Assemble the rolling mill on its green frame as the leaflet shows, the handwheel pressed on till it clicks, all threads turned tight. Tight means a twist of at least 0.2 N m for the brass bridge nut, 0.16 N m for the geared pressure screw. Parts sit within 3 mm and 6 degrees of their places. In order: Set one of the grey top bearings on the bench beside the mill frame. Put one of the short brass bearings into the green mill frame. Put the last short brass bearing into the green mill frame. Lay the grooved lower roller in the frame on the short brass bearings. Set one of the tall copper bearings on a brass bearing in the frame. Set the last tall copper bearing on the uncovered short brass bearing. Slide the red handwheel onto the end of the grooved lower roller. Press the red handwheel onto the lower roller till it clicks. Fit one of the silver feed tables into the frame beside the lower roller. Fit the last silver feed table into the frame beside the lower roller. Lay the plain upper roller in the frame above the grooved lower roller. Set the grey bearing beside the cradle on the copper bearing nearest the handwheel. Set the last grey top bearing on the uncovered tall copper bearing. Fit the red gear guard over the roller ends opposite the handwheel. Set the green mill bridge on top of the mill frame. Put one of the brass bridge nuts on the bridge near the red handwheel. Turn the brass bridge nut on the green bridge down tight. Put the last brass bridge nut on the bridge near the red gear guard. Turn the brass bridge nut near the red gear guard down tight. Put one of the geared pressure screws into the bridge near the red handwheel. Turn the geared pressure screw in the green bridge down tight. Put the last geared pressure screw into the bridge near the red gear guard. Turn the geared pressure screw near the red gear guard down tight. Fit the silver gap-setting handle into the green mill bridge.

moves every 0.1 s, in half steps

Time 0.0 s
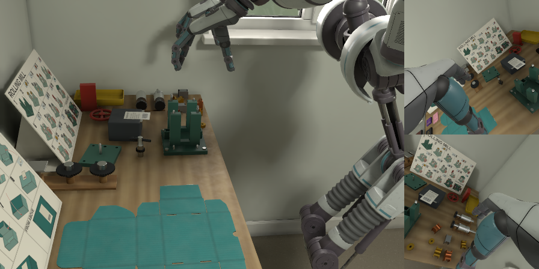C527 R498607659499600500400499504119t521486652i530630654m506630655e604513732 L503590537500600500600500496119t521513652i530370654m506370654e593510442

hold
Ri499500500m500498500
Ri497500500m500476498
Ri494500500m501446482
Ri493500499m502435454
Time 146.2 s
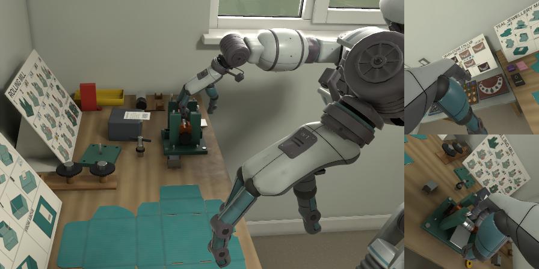C527 R500651596502596526401506484066t521517653i535609654m509599655e633601622 L525590365500600499593500537119t521514652i530370654m506370654e646510314

R501422502502500499500i499490500e491486505
R500424500i499491500e486490505
R499428498e483490505
R500442500e491492505
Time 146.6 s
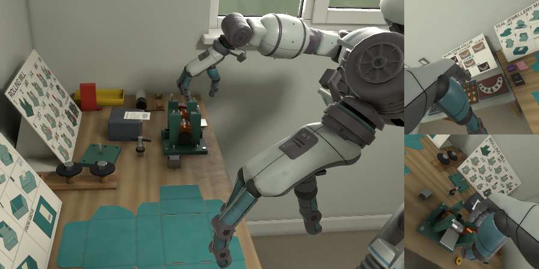C527 R500635596503596527401507485061t521517653i534599655m509599655e631599623 L525590365500600500593500537119t521514652i530370654m506370654e646510314

R498452501e487492503
R498472501
hold
hold
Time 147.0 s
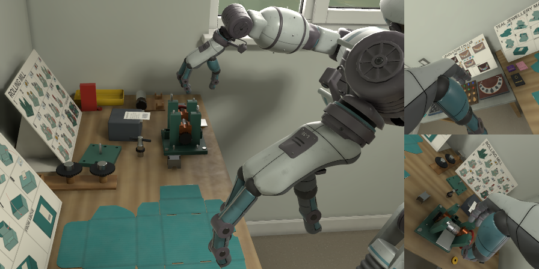C527 R500630596503596527401507485061t521517653i534599655m509599655e629598624 L525590365500600499593500537119t521514652i530370654m506370654e646510314

hold
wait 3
Rt500494501i498507502m499491497
Rt500484502i494515502m498469479
Rt501478500i493521500m499459456
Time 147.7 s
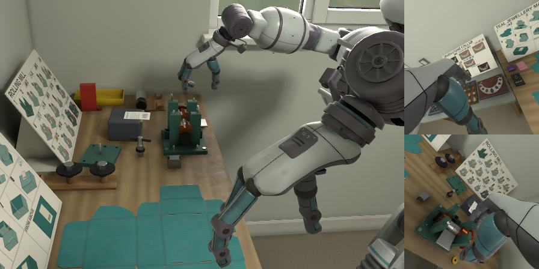C527 R500630596503596527401507485067t521505655i530612657m507574640e629598624 L525590365500600500593500537119t521514652i530370654m506370654e646510314

Rt501478498i493522497m500471449
Rt500485497i493514496m501490468
Rm501497487
Rt500497499m501499493
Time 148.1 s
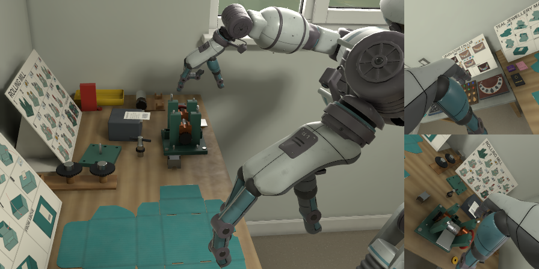C527 R500630596503596527401507485084t521487652i522629653m508555598e629598624 L525590365500600500593500537119t521514652i530370654m506370654e646510314

hold
R499500498t500506501i500492502m500500497
R489500491500498500500t500509501i500488502
R476500479500496500500t500511501i500487501
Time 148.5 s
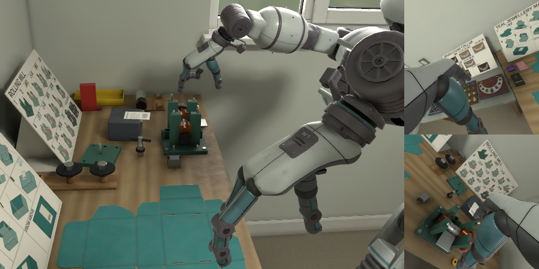C527 R499630595503596527402507484072t522494653i522619655m509554593e628597624 L525590365500600499593500537119t521514652i530370654m506370654e646510314

R463500466500494500500t500511500i500489500e451490511
R452500457500492500500t500511500i500490500e435494511
R441500448502488499500t500510500i500490500e421492513
R433500442503484500500i500494500e411486511
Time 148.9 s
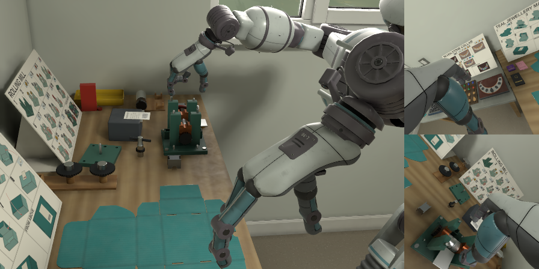C527 R487629585501596528403508476052t522507653i522605654m509554593e614595627 L525590365500600499593500537119t521514652i530370654m506370654e646511314

R422496433501478502500t500505500i500495500e404478509
R416500425501472502500t500504500e391480503
R412500421503464500500t500504500e388480497
R410500419503458500500t500504500i500495500m500500499e390478493
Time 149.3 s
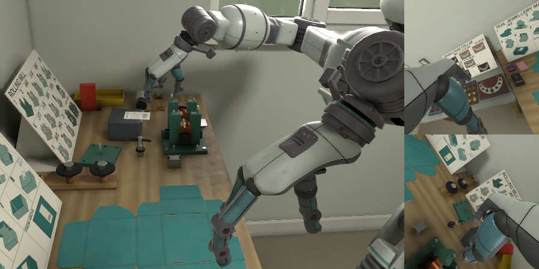C527 R468629568495596529411509454046t522512653i522602654m509554593e591590628 L525590365500600499593500537119t521514652i530370654m506370654e646510315

R410500419503452503500t500501500i499500500m500500499e395480486
R412496421503446503500t500501500i500501500m499500500e398478481
R414500424503444503500m500500501e399480476
R414498426501444504500e403480471
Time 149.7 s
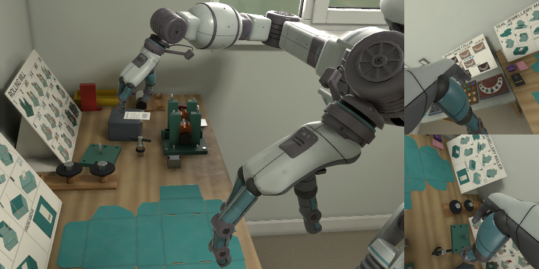C527 R448629551482595527436510424044t522514653i522602654m508554593e567586623 L525590365500600499593500537119t521514652i530370654m506370654e646510315

R414498426502444506500
R413500425502442506500
R411502426501446504500
R408504426501450504500
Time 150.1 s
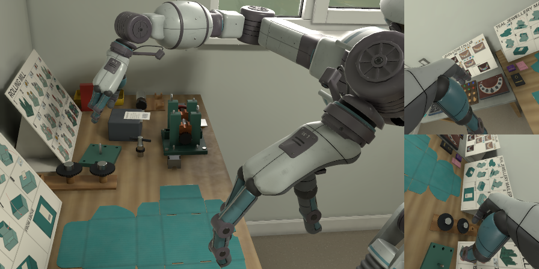C527 R428629534470593519473510404044t522514653i522602654m509554593e544581614 L525590365500600499593501537119t521514652i530370654m506370654e646510315

R404510430501454504500
R401516435501460504500e396484427
R399526445501468504500e402488421
R397534455501474504500e410500419
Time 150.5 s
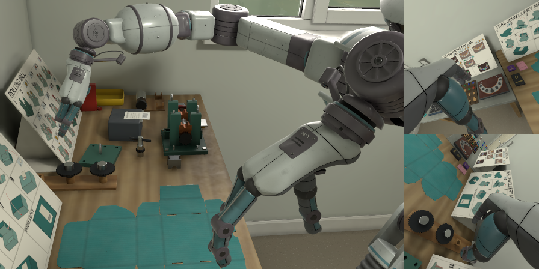C527 R406633520464593510501511401044t522514653i522602654m509554593e521578598 L525590365500600499593501537119t521514652i530370654m506370654e646510315

R400548468500480503500e417510418
R404556478500484503500e429518419
R414556487501490504500e436522424
R425552491e446522430
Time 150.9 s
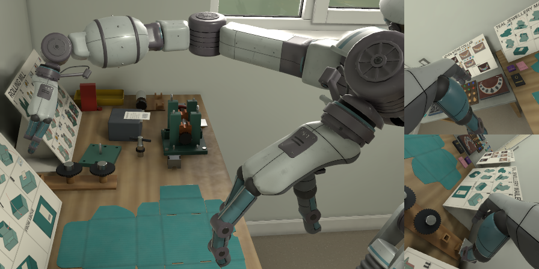C527 R386645515462592506512511401044t522514653i522602654m509554593e504581580 L525590365500600499593500537119t521514652i530370654m506370654e646510315

R442548495501500502500
R455540494
R466534498
R475526498
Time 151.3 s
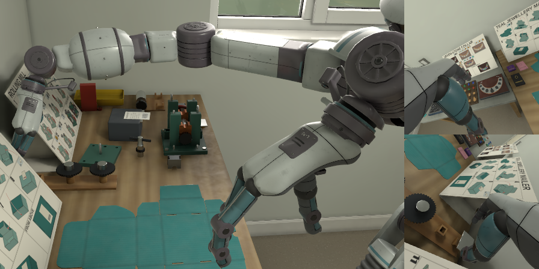C527 R376653514462593505512511401044t522514653i522602654m509554593e496586567 L525590365500600499593500537119t521514652i530370654m506370654e646510315

R486514499
hold
hold
hold
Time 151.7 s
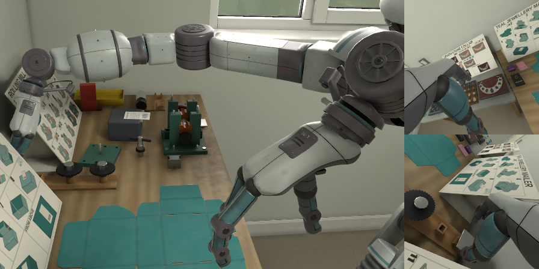C527 R375654514462592506511511401044t522514653i522602654m509554593e495587565 L525590365500600499593500537119t521514652i530370654m506370654e646510314

R490510501
R479520500
R473530497501498502500
R472532498
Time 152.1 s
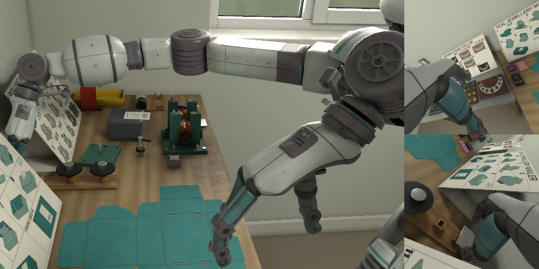C527 R371659514461592506512511401044t522514653i522602654m509554593e493590560 L525590365500600499593500537119t521514652i530370654m506370654e646510315

R477534499
R482528500
R489522502
R493518501
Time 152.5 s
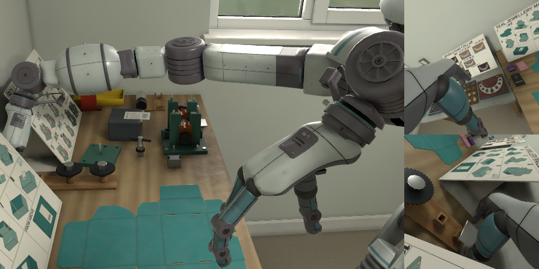C527 R367665514461592506512512401044t522514653i522602654m509554593e490594552 L525590365500600499593500537119t521514652i530370654m506370654e646510315

hold
R498504501500498500500
hold
Rt500502500i500498500
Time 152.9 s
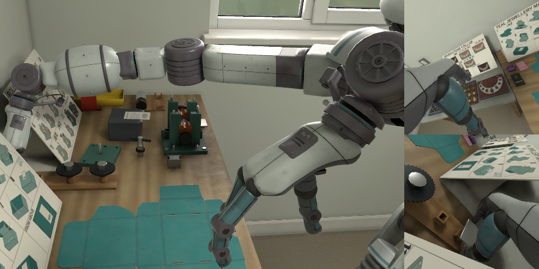C527 R367665514461592507513512402044t522514653i522602654m509554593e489595551 L525590365500600499593500537119t521514652i530370654m506370654e646510314

Rt500505500i500495500
Ri500495500
Rt500505500i500495500
Rt500504500i500495500
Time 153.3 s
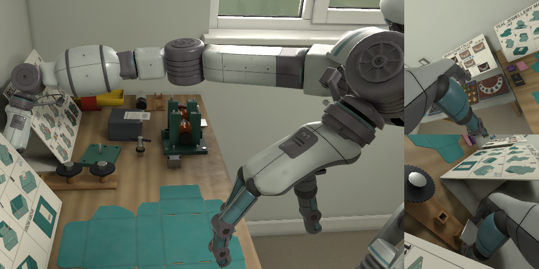C527 R367665514461592506513512402036t522519653i522596655m509554593e489595551 L525590365500600500593500537119t521514652i530370654m506370654e646510314

Rt499504500i500495500
Rt499504500i500495500
Rt500499500i500495500
Rt501505499i501494499m500500498
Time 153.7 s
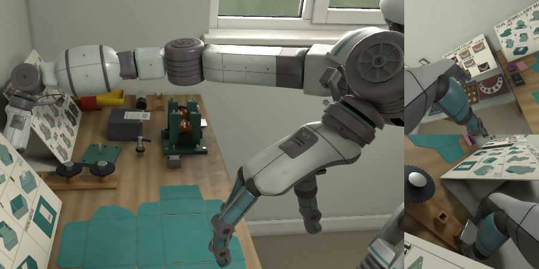C527 R367665514461592506513512402033t521520653i522592655m509554593e489595551 L525590365500600500593500537119t521514652i530370654m506370654e646510314

Rt501513498i501488498m500499496
Rt501520497i502484497
Rm500500496
Rt501521497i502482497m500500496
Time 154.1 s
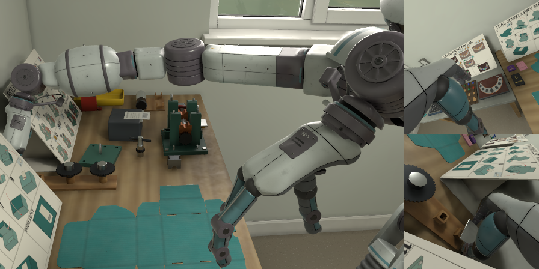C527 R367666514461592507513513402029t521522653i522590654m509554588e489595551 L525590365500600499593500537119t521514652i530370654m506370654e646510314

Rm500500496
Rm500500496
R502496499m500500496
R502486499e498488501
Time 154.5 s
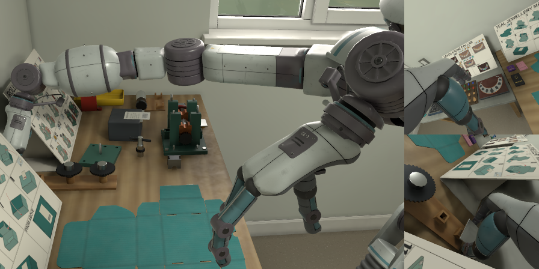C527 R367665514461592507513513402029t521523653i522589655m509554583e489594551 L525590365500600499593500537119t521514652i530370654m506370654e646510314

R499474498m500500496
R500458500
R504452499
R506438500t502520496i502485497m500502499
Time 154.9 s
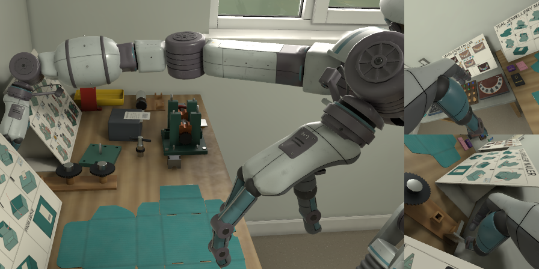C527 R367656514461592506513512402002t523541650i524573652m509554580e489590553 L525590365500600500593500537119t521514652i530370654m506370654e646510314

R511434504t500509498i501491498m500502499
R525430504t498488503i498511503m500501503e521460548
R522454504t498489504i498510504m500499514
Rt499495503i499505503
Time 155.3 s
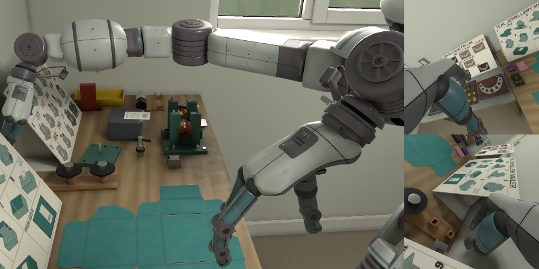C527 R371644515461592506513512402011t521535653i523579655m509554588e493583561 L525590365500600500593500537119t521514652i530370654m506370654e646510314

R500502500t500504501
Rt500507500i500495500
Rt500507500i500495500
Ri501495500
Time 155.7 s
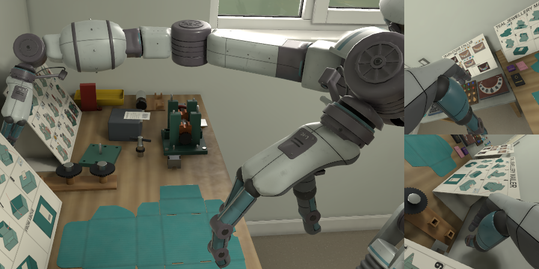C527 R371644515461592506513512402001t521543653i524574655m509555593e493583561 L525590365500600500593500537119t521514652i530370654m506370654e646510314

Rt500505500i501495500
Rt500505500i501495500
Rt500505500i500495500
R504500499t500497500i499503500
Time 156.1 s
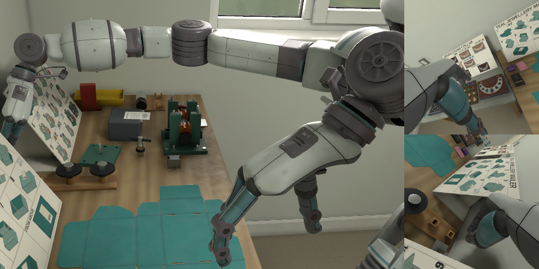C527 R371644515461592506513512402000t521548653i525568655m509555593e493583561 L525590365500600499593500537119t521514652i530370654m506370654e646510314

R521496503t500492500i499508500
R539492508t500488500i499512500
R557490511498506501500t500489500i499511500
R567490510495514504500
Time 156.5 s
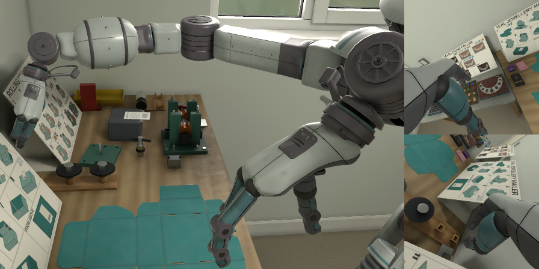C527 R381643516460592507509512401012t521535653i523581655m509555593e499582572 L525590365500600500593500537119t521514652i530370654m506370654e646510314

R570494507491530511500e574488605
R565496504488544516500
R554498501487546519500
R541498498487544519500
